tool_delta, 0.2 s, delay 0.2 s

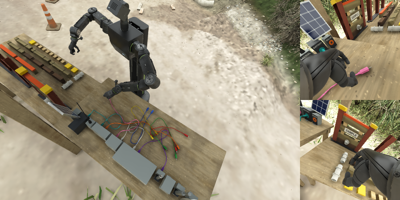R -628 1011 1110, 20 97 -16, -63 0 -77, 15, tips 14 20 91, 14 59 92, 6 37 62, -8 34 56, -18 33 50. L -275 1121 720, -15 94 31, 90 0 43, 15, tips 14 -20 91, 14 -59 92, 5 -37 62, -8 -34 55, -18 -33 50. Base. Camera 1182, 8 85 52, 100 -9 0

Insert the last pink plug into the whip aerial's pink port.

R500500500500500500499t500500500i500500499m500500500r500500499l500500500 L505500505499500503499t500500500i500500500m500500500l500500499 B500500500
